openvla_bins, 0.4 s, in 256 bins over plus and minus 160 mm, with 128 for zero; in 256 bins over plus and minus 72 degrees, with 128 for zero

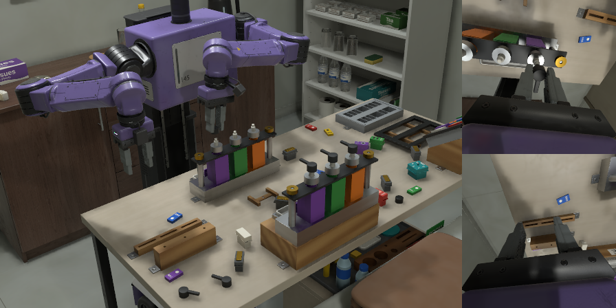R -242 29 1505, 5 88 47, 79 -32 52, 50. L -46 -79 1661, -4 91 41, -80 21 -56, 23. Base. Camera 926, -5 -88 -47

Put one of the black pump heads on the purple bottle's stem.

128 128 128 128 128 128 136 128 139 134 128 128 127 1 128 128 128
